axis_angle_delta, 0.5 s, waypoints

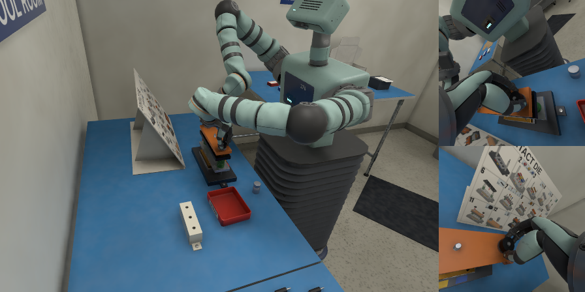R 436 -78 149, 1 0 -100, 77 -64 1, 20, tips 6 24 103, 21 56 105, 5 56 104. L 436 83 149, 0 0 -100, 81 59 0, 19, tips 22 -24 104, 21 -56 105, 4 -55 105. Base. Camera 732 786 619, -32 -78 -53, -94 33 7

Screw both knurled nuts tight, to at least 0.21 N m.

right position: 0.0 0.1 0.1; rotation: 0.09 0.47 -0.88 0.8; gripper: 2.9; thumb: 0.1 -0.6 0.0; index: 0.0 0.6 0.0; middle: 0.0 0.6 0.0
left position: 0.0 0.0 0.0; rotation: 0.45 -0.03 -0.89 0.7; gripper: 2.8; thumb: -0.1 0.5 0.0; index: 0.0 -0.5 0.0; middle: 0.0 -0.6 0.0
base: 0.0 0.0 0.0
